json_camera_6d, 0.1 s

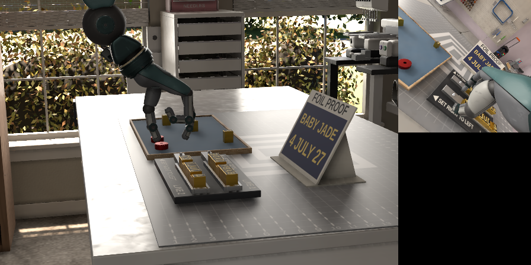R -52 2 1236, 2 98 22, 98 -6 18, 23, tips 15 20 124, 15 74 125, 6 43 74. Base. Camera 348, -2 -98 -22
{"arm": {"position": [-0.052, 0.002, 1.236], "rotation": [-0.189, -0.209, 0.959, 0.982, -0.062, 0.180], "gripper": 0.023, "thumb": [0.015, 0.020, 0.124], "index": [0.015, 0.074, 0.125], "middle": [0.006, 0.043, 0.074]}, "base": [0.000, 0.000, 0.000]}

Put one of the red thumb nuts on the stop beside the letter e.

{"arm": {"position": [-0.052, 0.002, 1.236], "rotation": [-0.190, -0.209, 0.959, 0.982, -0.062, 0.180], "gripper": 0.024, "thumb": [0.015, 0.020, 0.124], "index": [0.015, 0.074, 0.125], "middle": [0.006, 0.044, 0.073]}, "base": [0.004, 0.000, 0.000]}
